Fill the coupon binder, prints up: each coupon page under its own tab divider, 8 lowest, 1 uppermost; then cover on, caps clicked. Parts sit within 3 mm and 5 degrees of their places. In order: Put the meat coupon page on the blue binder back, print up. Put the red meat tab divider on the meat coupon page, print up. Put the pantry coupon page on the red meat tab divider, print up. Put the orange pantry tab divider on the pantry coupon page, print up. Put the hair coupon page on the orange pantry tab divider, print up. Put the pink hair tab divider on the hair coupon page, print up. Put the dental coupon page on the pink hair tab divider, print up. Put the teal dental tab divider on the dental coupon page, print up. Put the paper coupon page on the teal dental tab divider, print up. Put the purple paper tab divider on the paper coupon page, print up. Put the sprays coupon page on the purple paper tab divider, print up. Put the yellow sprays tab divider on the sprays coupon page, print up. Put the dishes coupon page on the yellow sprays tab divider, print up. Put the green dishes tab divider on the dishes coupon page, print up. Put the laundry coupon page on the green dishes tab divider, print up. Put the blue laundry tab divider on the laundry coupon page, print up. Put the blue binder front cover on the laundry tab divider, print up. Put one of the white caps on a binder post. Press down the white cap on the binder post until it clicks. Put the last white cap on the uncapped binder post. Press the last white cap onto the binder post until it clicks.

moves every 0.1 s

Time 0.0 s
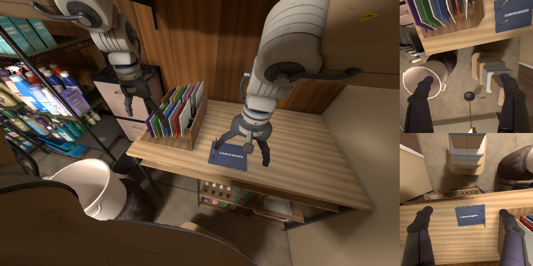C547 R532587309500600500408500539127t500426646i500574647e569505269 L457577338500600500592500461126t500575646i500426647e410496311 E523547

R501499498 L501498498
B503502502
B511507507
L500500500 B521513512
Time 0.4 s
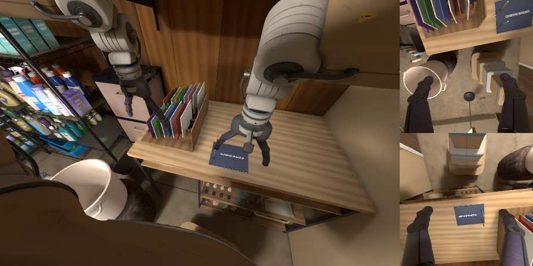C547 R532587309500600500408500539127t500426646i500574647e569505269 L457576339500600500592500461126t500575646i500426647e411496312 E523547

B527517515
B527517515
B523515513
B513509508
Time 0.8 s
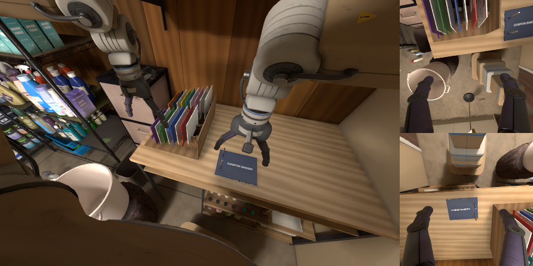C548 R532587308500600499408501539127t500426646i500574647e569505266 L457577337500600499592500461126t500575646i500426647e411496309 E523547

hold
B501500500
B501500500
B502501501
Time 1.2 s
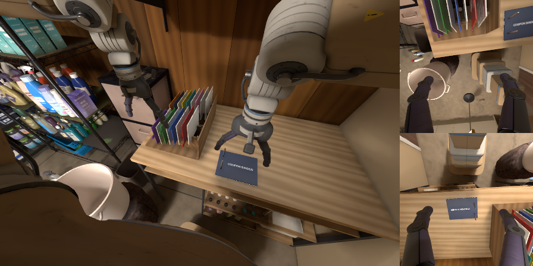C547 R533587308500600500408500539127t500426646i500574647e570505270 L457576338500600500592500460126t500575646i500426647e410496312 E523547

B503502502
B504503503
B505503503
B505503503
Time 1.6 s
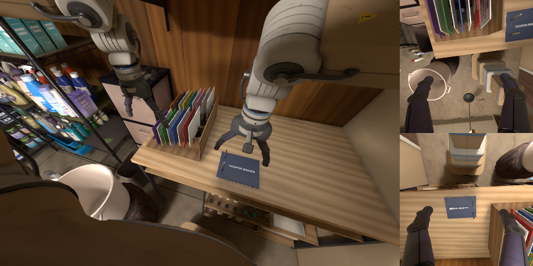C547 R533587308500600500408501539127t500426646i500574647e569505268 L457577338500600500592500461126t500575646i500426647e411496311 E523547

B506504503
L501498498 B507504504
B507504504
R500499499 B507505504
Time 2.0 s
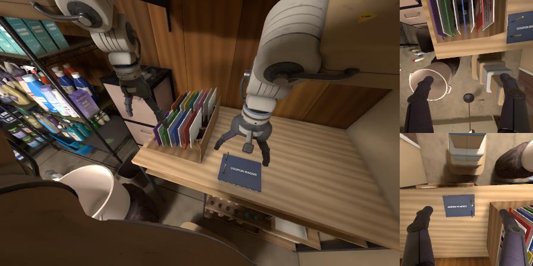C547 R532587309500600500408500539127t500426646i500574647e569505268 L457577338500600500592500461126t500575646i500426647e411496311 E523547

B508506505
B508505505
B509505505
B509506505
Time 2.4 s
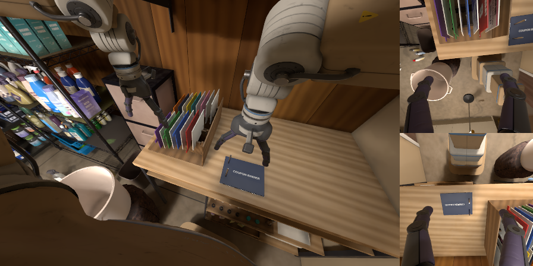C547 R533587309500600500408500539127t500426646i500574647e569505268 L457577338500600500592500461126t500575646i500426647e411496311 E523547

B509506505
B509506505
B509506505
B509506505
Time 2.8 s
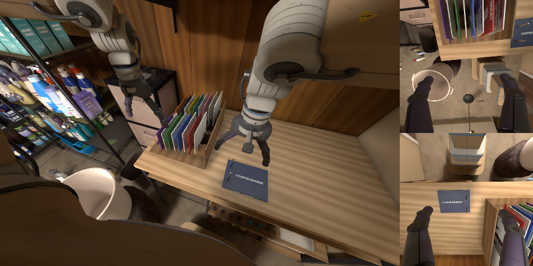C547 R532587309500600500408500539127t500426646i500574647e569505268 L457577338500600500592500461126t500575646i500426647e411496311 E523547

B509505505
B509505506
B509505505
B509505505
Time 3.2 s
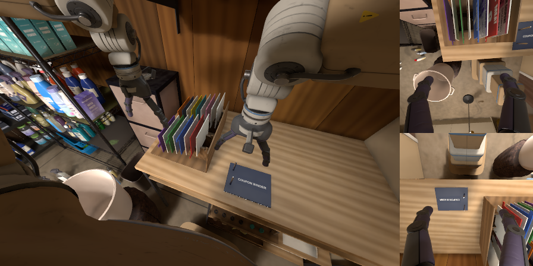C547 R532587309500600500408500539127t500426646i500574647e569505269 L457577338500600500592500461126t500575646i500426647e410496311 E523547

B508505504
B507505504
B507505504
B506504504
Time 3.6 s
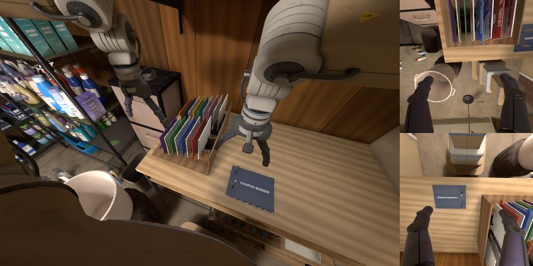C547 R532587308500600500408500539127t500426646i500574647e569505268 L457577338500600500592500461126t500575646i500426647e411496311 E523547

B506503503
B505503503
B504503503
B503502502
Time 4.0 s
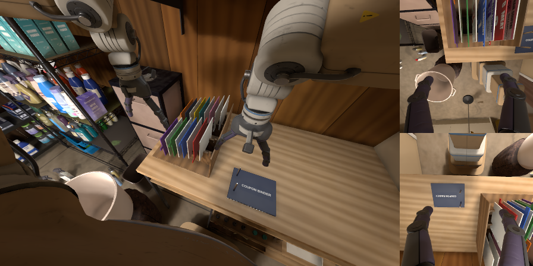C547 R532587308500600500408500539127t500426646i500574647e569505268 L457577338500600500592500461126t500575646i500426647e410496311 E523547

B503502502
B502502501
hold
B501500500
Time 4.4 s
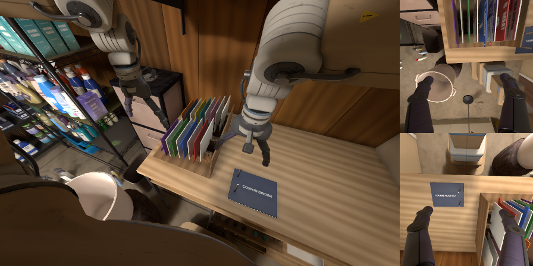C547 R532587308500600500408500539127t500426646i500574647e569505269 L457577338500600500592500461126t500575646i500426647e411496311 E523547

hold
hold
hold
hold
hold
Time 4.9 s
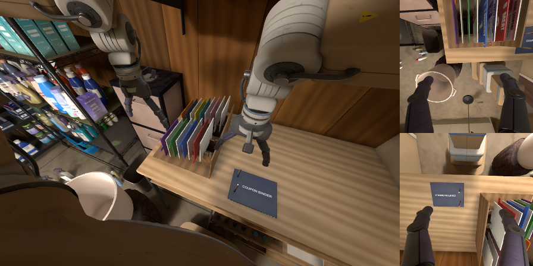C547 R532587309500600500408500539127t500426646i500574647e569505269 L457577338500600500592500461126t500575646i500426647e410496311 E523547

hold
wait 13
E498499
E481489
E453472
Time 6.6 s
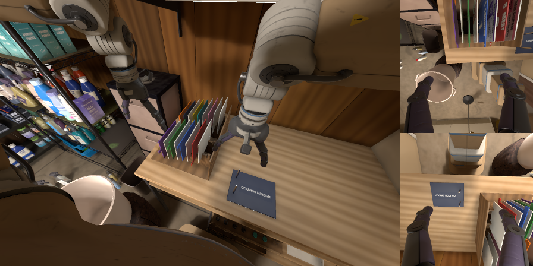C546 R529587309500600500407500536127t500426646i500574647e568505271 L453577336500600500593500464126t500575646i500426647e407497307 E521546

E425455
E412447
E421452
E449469
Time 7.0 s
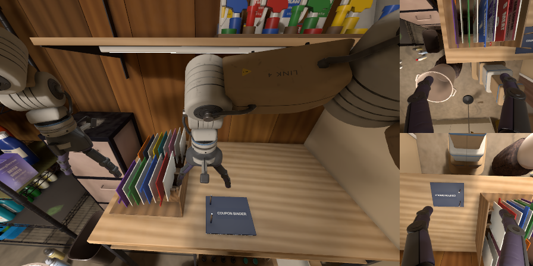C536 R505591313500600500400500506127t500426646i500574647e553509288 L424581315500600500600500494126t500575646i500426647e389500274 E503535

hold
hold
hold
hold
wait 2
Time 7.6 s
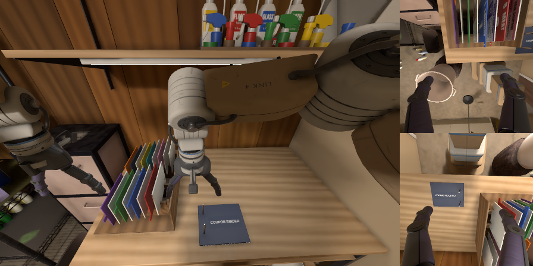C532 R497592312500600500400500497127t500426646i500574647e547510292 L417582307500600500600500503126t500575646i500426647e386501263 E498532

Rt500506500i500493500 L498496505501494495500t500493500i500507500e496502497
Rt500512500i500488500 L494492512502487489500t500488500i500512500e491503492
Ri500489500 L490489520503481483500t500488500i500512500
Rt500510499i500490499 L488487526503476479500t500491500i500511500
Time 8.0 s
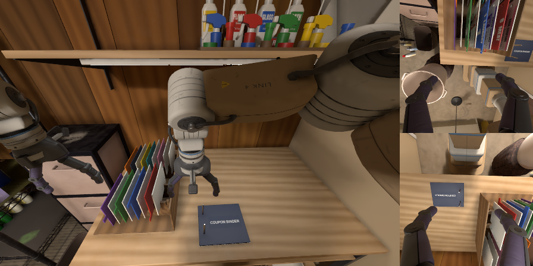C532 R497592312500600500400500497111t500436646i500563647e547510292 L414580313514599503597485519111t500564646i500437647e381503260 E498532

Rt500507500i500489500 L487486529503472477500t500493500i500511500
Rt500506500i500489500 L487485529504471476500t500495500i500511500
Rt500505500i500488500 L488485528505472477500t500495500i500511500
Rt500506500i500489500 L488486527504473477500t500494500i500511500
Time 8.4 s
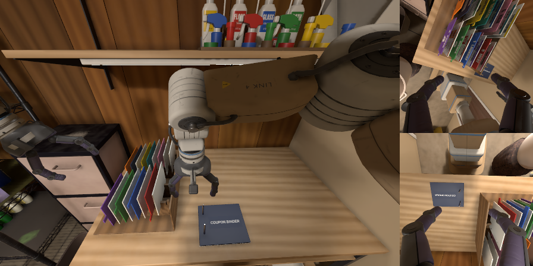C532 R498592312500600500400500497091t500444646i500551647e548510292 L409574326543588520570453554091t500556646i500449647e372513255 E498532

Rt500507500i500489500 L488486527504472477500t500493500i500511500
Rt500508500i500488500 L488486528504472476500t500492500i500511500
Rt500508500i500488500 L489487527504473477500t500492500i500512500
Rt500508500i500488500 L489487527504473477500t500492500i500512500
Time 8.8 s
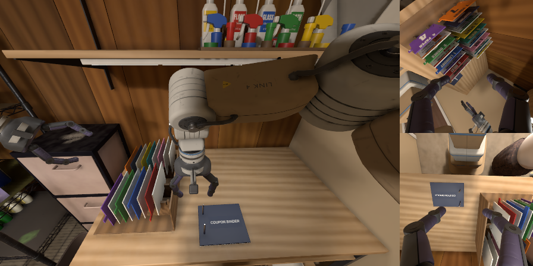C532 R498592312500600500400500497069t500453646i500538647e548510292 L404568340558568545523433571069t500547646i500461647e366525250 E498532

Rt500508500i500488500 L492489521504478482500t500492500i500512500
Rt500508500i500488500 L496491513503485488500t500492500i500512500
Rt500511500i500489500 L499494507502491493500t500489500i500513500
Rt500512500i500494500 Lt500488500i500513500
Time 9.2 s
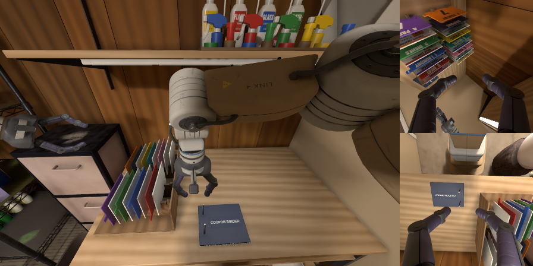C532 R498592313500600500400500497049t500461646i500526647e548510292 L401564347557555561493430571049t500539646i500473647e363532246 E498532

Rt500512500i500496500 Lt500488500i500508500
Rt500512500 Lt500487500i500506500
Rt500506498i500488496 Lt500487500i500504500
Rt500504500i500499500 Lt500497499i500506498
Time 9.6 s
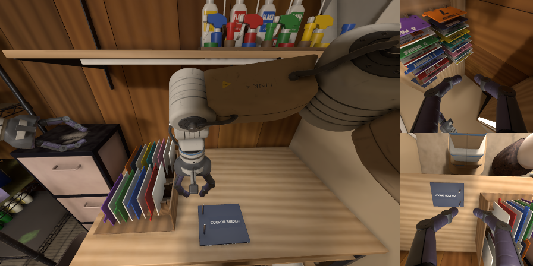C532 R498592313500600500400500497029t500476646i500521647e548510292 L401564347557554562491429570023t500524647i500484647e363532246 E498532

R502498498t500507498i500489497 L502497498t500489495i500519492
R503498497t500515495i500482492 L503497497t500495499i500506498
R503498497t500501501i500504501 L503497497t500487496i500514494
Rt500496502 Lt500484494i500517490
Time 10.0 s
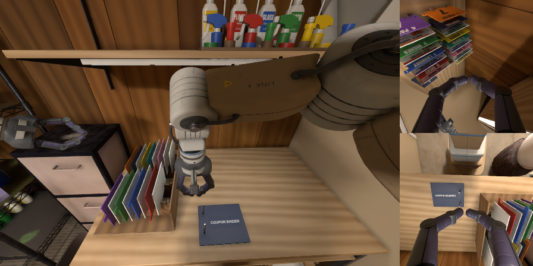C532 R498592312500600500400500497002t500487643i500505641e548510292 L401564347557554562491429570000t500513644i500496643e363532246 E498532

Lt500502502i500490504
hold
R502499499500500501500 L503500499500501501500
R506501499503500506500 L506505498501504506500i500494502
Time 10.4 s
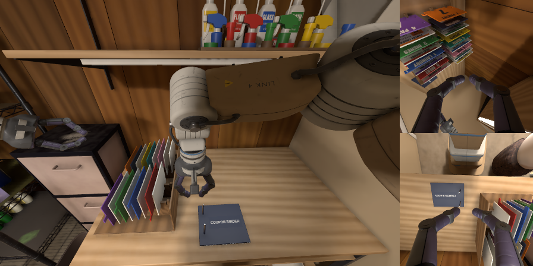C532 R498592312500600500400500497024t500480646i500519646e549510292 L402564347557554561492429570009t500514646i500488646e363532246 E498532

R512502500505501513500 L510511498501509511500
R518503501508501522500 L516518499502514518500e508490519
R522505502511501530500 L520525500502518524500e512487526
R523506502512502533500 L522528499503521527500
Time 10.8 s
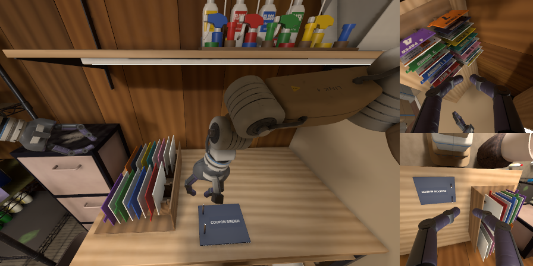C532 R504594314471595512404471497024t500479646i500520647e578515300 L407573347553567552523429567012t500515646i500486647e366527253 E498532

R522506501512502533500 L521528498503521527500
R521506500512501533500 L519530498502520527500
R520507500512501533500 L519530498502520527500
R521508502512502533500e574576452 L521529498503521527500
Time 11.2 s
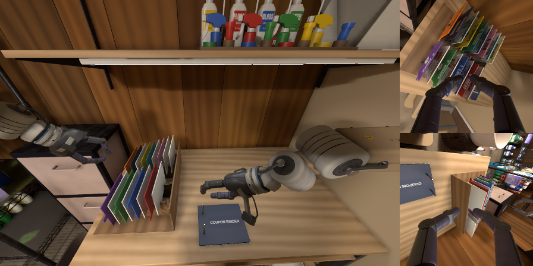C532 R510596314431566527429430490024t500479646i500520647e614540293 L414587346537584541568446550012t500515646i500486647e373520264 E498532

R522508503512502534500e559570441 L522529498503521527500
R523508505513503534500 L522530498503521527500
R523509507514503534500 L521530498503521527500
R522510506515503534500 L519533498502520526500e539498534
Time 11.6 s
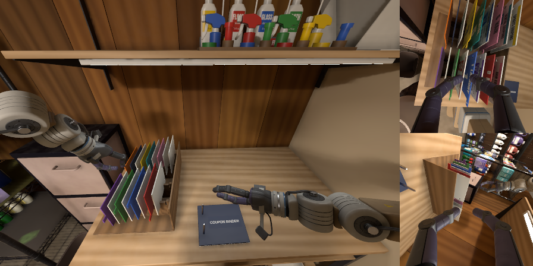C532 R518599317410521538469408478024t500479646i500520647e631566271 L423601346513592536595478521012t500515646i500486647e386514277 E498532

R520509505515503533500 L517533499502517522500e530515532
R518510504514502533500 L511529499502510514500e514524523
R514508504514502533500 L503522498501504506500e504521513
R500500506513502530500 L499512498
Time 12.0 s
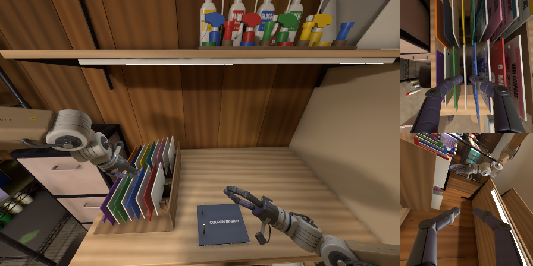C532 R527601320414470541512409460024t500479646i500520647e623586265 L427613346498593537600501504012t500515646i500486647e394521287 E498532

R487491510510501524500
R481487510506500514500
R481488508
R488491504
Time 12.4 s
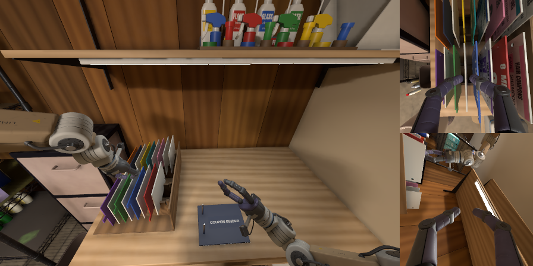C532 R522597325424448538531419451024t500479646i500520647e610598267 L427614346498593537600501504012t500515646i500486647e394522287 E498532

hold
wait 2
R500499499
L500499499
R499499499 L499499499
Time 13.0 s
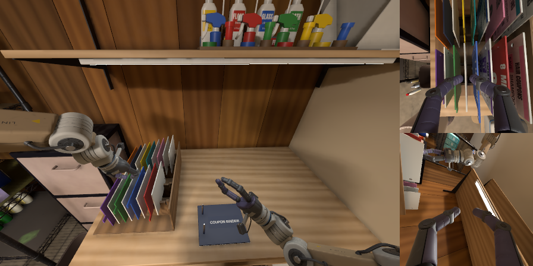C532 R521596325424448538531419451024t500479646i500520647e609598268 L427614346498593537600500504012t500515646i500486647e394522287 E498532

R499499500 L498500499
L499499499
hold
hold
L499507499500500496500
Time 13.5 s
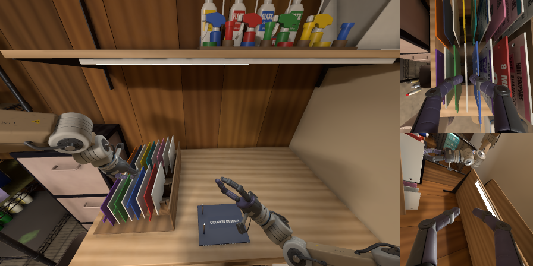C532 R520596325424448538531419451024t500479646i500520647e609598268 L427614346498593537600500504012t500515646i500486647e394522287 E498532

L497515499501500493500
L496519498501500492500e489512497
L497518498501501494500e496505499
L499515499500501496500e502502502
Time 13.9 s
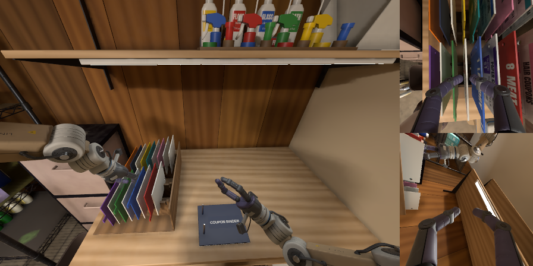C532 R520596325424448538531419451024t500479646i500520647e609599268 L426622346507592538600491504012t500515646i500486647e390526286 E498532

L500510499e505502504
L500505499
hold
hold
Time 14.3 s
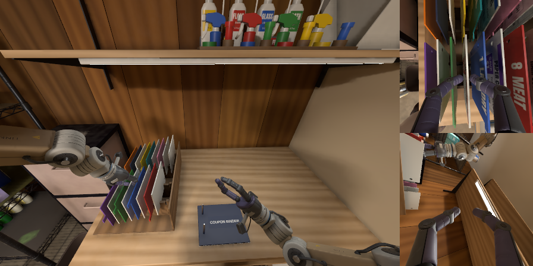C532 R520596325424448538531419451024t500479646i500520647e609598268 L426625346509592538599489503012t500515646i500486647e391526286 E498532

hold
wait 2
Lt500495500i500505500
hold
Lt500495500i500506500
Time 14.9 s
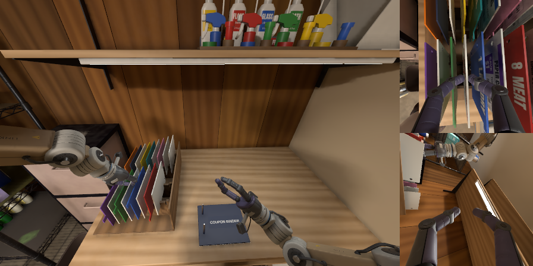C532 R520596325424448538531419451024t500479646i500520647e609598268 L426625346509592538599489503004t500511646i500490647e391526286 E498532

Lt500495500i500506500
Lt500495500i500506500
Lt500495498i500509496
Lt500484491i500524485
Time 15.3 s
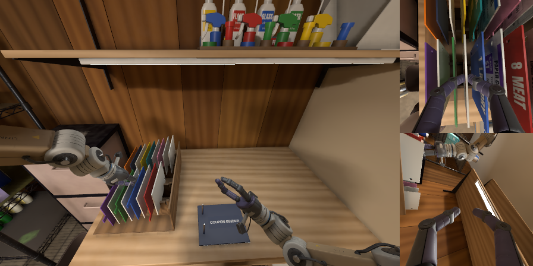C532 R520596325424448538531419451024t500479646i500520647e609598268 L426625346509592538599489503000t500509647i500492647e391526286 E498532

Lt500475484i500537473
Lt500473482i500538471
Lt500473482i500539471
Lt500473483i500539472
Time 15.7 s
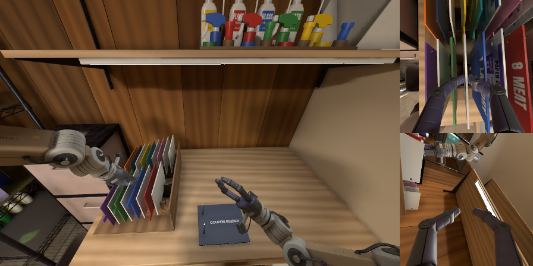C532 R520596325424448538531419451024t500479646i500520647e609598268 L426625346509592538599489503000t500507645i500493646e391526286 E498532

hold
L502493499500500503500
L504483499500500508500e511493505
L504470499500500509500e508490502
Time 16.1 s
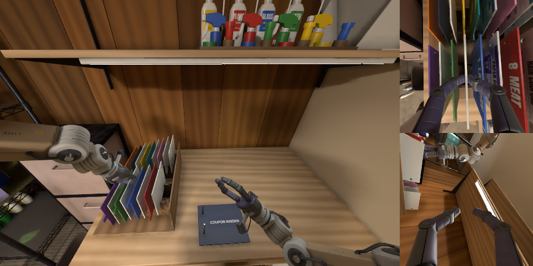C532 R520596325424448538531419451024t500479646i500520647e609598268 L427621346502593538600496503000t500507645i500493646e393524287 E498532

L503457498500500506500e505482496
L501450498e503475491
L500448499e503473488
L500447499e502475487
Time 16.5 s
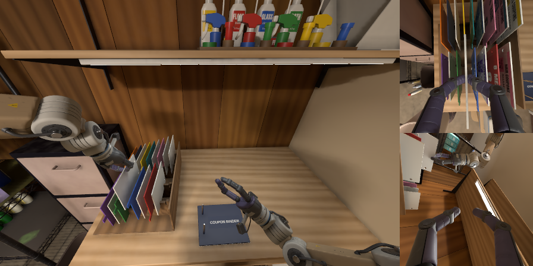C532 R520596325424448538531419451024t500479646i500520647e609598268 L427600346499593538600500503000t500507645i500493646e393515283 E498532

L501447498500500498500
R500498499 L506448496502503492500
L514452493505506484500
L524463489507509476500
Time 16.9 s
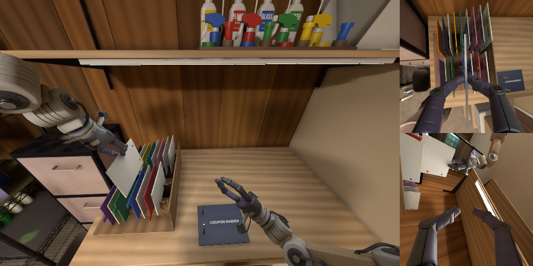C532 R520596325424448538532419451024t500479646i500520647e608598268 L430581345512590541599487499000t500507645i500493646e388507273 E498532

L535484486508511471500
L542497484509511469500
L546502483510511468500e470537484
L548503482510512468500e479532489
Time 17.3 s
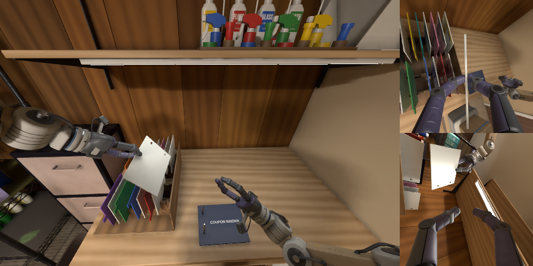C532 R520596326423448538531419451024t500479646i500520647e609598268 L451577338559566546580444477000t500507645i500493646e374519265 E498532

L549504481510512467500e488531499
L545504483509511469500e496529509
L540503485509510471500e504527519
L537503487508509474500e517517532
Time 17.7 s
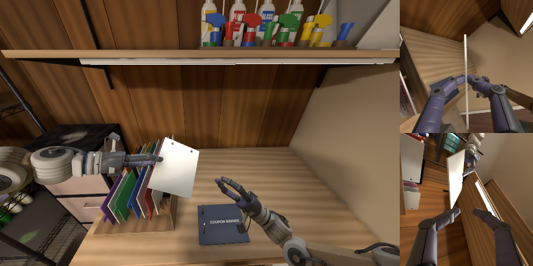C532 R520596326423448538531419451024t500479646i500520647e609599268 L470578332587529540546422458000t500507645i500493646e371530267 E498532

L533504488506507478500e533502544
L525504490505506483500e550491551
L513501494503503490500e540493536
L505499496502501496500e519499516
